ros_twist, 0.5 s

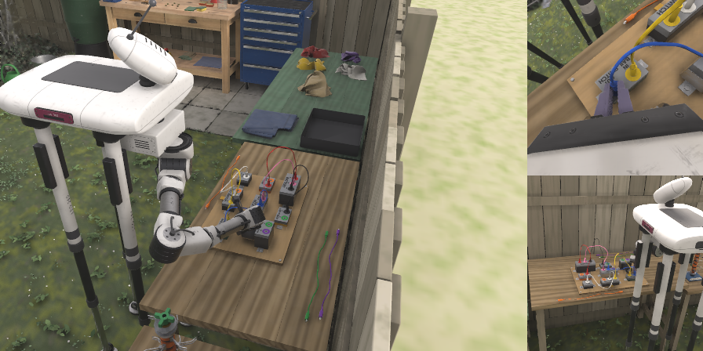R 410 50 865, -62 35 -71, 49 87 0, 11. Base. Camera 868 -1113 1984, -21 79 -57, 96 29 4

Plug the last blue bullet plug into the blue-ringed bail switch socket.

twist: {linear: {x: 0.000, y: 0.000, z: 0.001}, angular: {x: -0.01, y: 0.00, z: 0.00}}
gripper: {position: 0.031}
cmd_vel: {linear: {x: 0.000, y: 0.000}, angular: {z: 0.000}}
